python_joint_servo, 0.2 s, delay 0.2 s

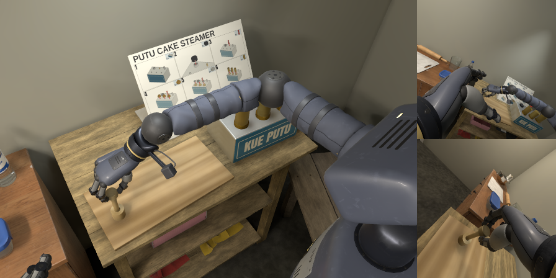R joints 87 20 -91 85 83 -39 -6, 597 79 125, 22 13 -97, 32 93 19, 24, tips 15 26 124, 24 66 125, 6 66 125, -10 40 65, -21 39 59. L joints 28 42 49 133 100 -96 73, 350 292 401, 22 -92 -32, -97 -18 -15, 96, tips 15 12 123, 21 -106 124, 4 -106 125, -13 -107 122, -28 -104 102. Torso joints 623. Camera 133 315 859, 38 -54 -75, -80 -59 2
right.servo_j([1.524, 0.354, -1.586, 1.488, 1.445, -0.683, -0.104])
right.gripper.move(0.024)
right.move_thumb(0.015, 0.026, 0.124)
right.move_index(0.024, 0.066, 0.125)
right.move_middle(0.006, 0.066, 0.125)
right.move_ring(-0.010, 0.040, 0.065)
right.move_little(-0.021, 0.039, 0.059)
left.servo_j([0.489, 0.741, 0.847, 2.328, 1.751, -1.684, 1.282])
left.gripper.move(0.096)
left.move_thumb(0.015, 0.012, 0.123)
left.move_index(0.021, -0.106, 0.124)
left.move_middle(0.004, -0.106, 0.125)
left.move_ring(-0.013, -0.107, 0.122)
left.move_little(-0.028, -0.104, 0.102)
torso.move(0.623)

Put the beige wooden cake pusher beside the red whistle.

right.servo_j([1.588, 0.413, -1.547, 1.547, 1.493, -0.739, -0.104])
right.gripper.move(0.008)
right.move_thumb(0.017, 0.044, 0.119)
right.move_index(0.022, 0.057, 0.123)
right.move_middle(0.006, 0.057, 0.122)
right.move_ring(-0.010, 0.040, 0.061)
right.move_little(-0.020, 0.039, 0.055)
left.servo_j([0.491, 0.744, 0.844, 2.330, 1.751, -1.682, 1.287])
